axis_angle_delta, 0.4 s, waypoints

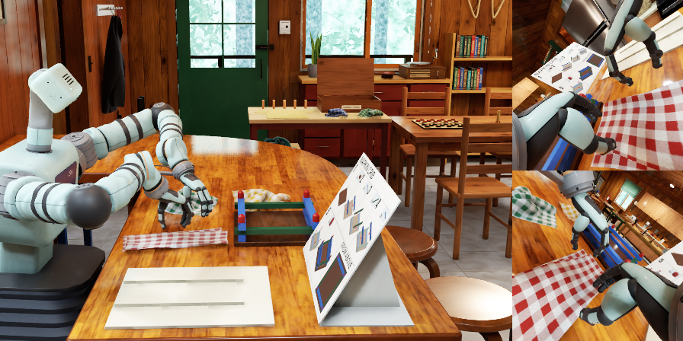R 431 -69 1070, -8 15 -98, 89 46 0, 40, tips 12 13 104, 18 65 105, 3 66 106. L 482 38 1066, 11 -18 -98, -76 62 -20, 41, tips 12 -12 105, 17 -66 106, 3 -66 105. Base. Camera 695 -1695 1626, -3 97 -24, 100 3 0

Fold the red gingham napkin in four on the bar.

right position: 0.0 1.1 -3.0; rotation: 0.18 -0.93 0.31 0.1; gripper: 4.0; thumb: 0.0 0.0 0.0; index: 0.0 0.0 0.0; middle: 0.0 0.0 0.0
left position: -3.8 0.6 0.4; rotation: 0.00 0.43 0.90 26.1; gripper: 4.1; thumb: 0.1 0.0 0.0; index: 0.0 0.0 0.0; middle: 0.0 0.0 0.0
base: 0.0 0.0 0.0
